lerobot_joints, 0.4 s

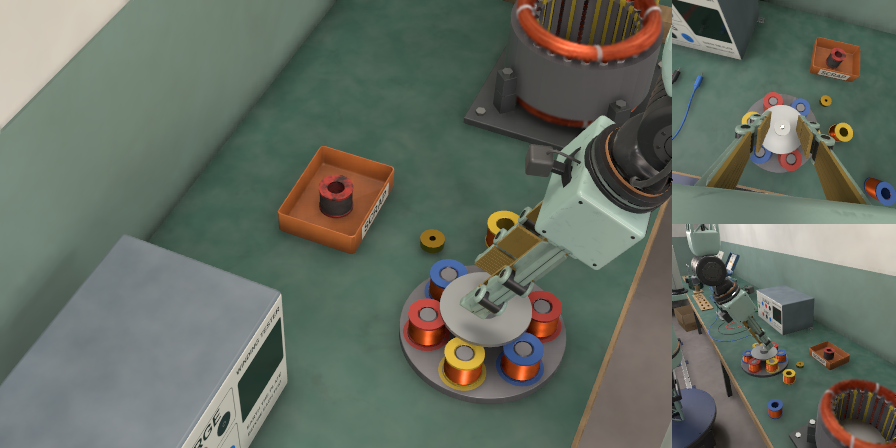R joints -35 41 141 125 29 -5, 425 440 104, -3 47 -88, 100 8 1, 52. Torso joints 146. Camera -368 262 1066, 61 29 -74, 42 -91 -1
{"j1.pos": -34.8, "j2.pos": 41.3, "j3.pos": 140.6, "j4.pos": 124.5, "j5.pos": 29.2, "j6.pos": -4.9, "grip.pos": 30, "t1.pos": 146.3}

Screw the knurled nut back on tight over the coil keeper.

{"j1.pos": -33.4, "j2.pos": 39.1, "j3.pos": 134.0, "j4.pos": 98.0, "j5.pos": 28.2, "j6.pos": -8.4, "grip.pos": 31, "t1.pos": 146.2}
